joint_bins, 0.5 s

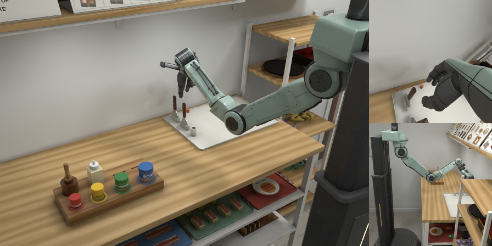R joints -21 42 82 -32 -94 52, 784 159 166, 13 5 -99, 76 -64 7, 43, tips 20 25 149, 31 87 150, 8 87 149, -13 48 80. Torso joints 638. Base. Camera -670 796 928, 79 -35 -51, -40 -92 2

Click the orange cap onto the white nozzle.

139 160 44 113 147 198 95 128 128 128 128 128 128 128 128 128 128 128 128 128 128 128 128
